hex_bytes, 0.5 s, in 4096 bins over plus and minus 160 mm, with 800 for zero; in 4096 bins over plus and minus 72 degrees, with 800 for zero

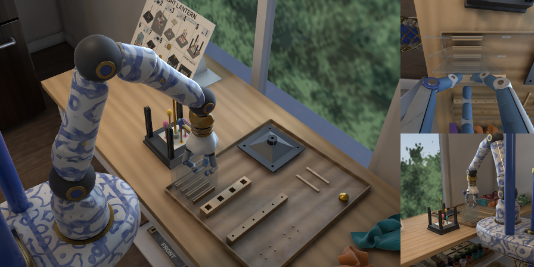R 4 1002 924, 1 100 0, 98 -1 20, 22, tips 0 -19 147, 16 10 147, -17 9 147. Base. Camera 1135, 0 68 73, 100 0 0

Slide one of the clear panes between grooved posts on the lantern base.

800800800800800800F9280088F8007947BB8018727C4801800800800
